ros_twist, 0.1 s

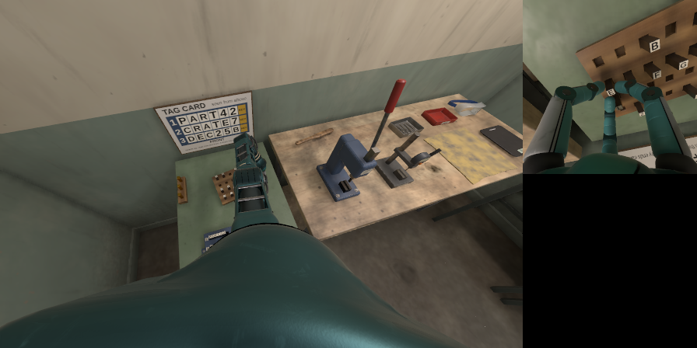R 579 104 48, 7 11 -99, 33 94 13, 19, tips 0 -18 152, 16 9 153, -16 9 153. Base. Camera 99 8 823, 53 7 -84, 12 -99 0

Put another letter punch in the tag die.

twist: {linear: {x: -0.002, y: 0.000, z: -0.005}, angular: {x: 0.00, y: 0.00, z: 0.00}}
gripper: {position: 0.009}
thumb: {thumb_x: 0.000, thumb_y: 0.000, thumb_z: 0.000}
index: {index_x: 0.000, index_y: 0.000, index_z: 0.000}
middle: {middle_x: 0.000, middle_y: 0.000, middle_z: 0.000}
cmd_vel: {linear: {x: 0.000, y: 0.000}, angular: {z: 0.00}}
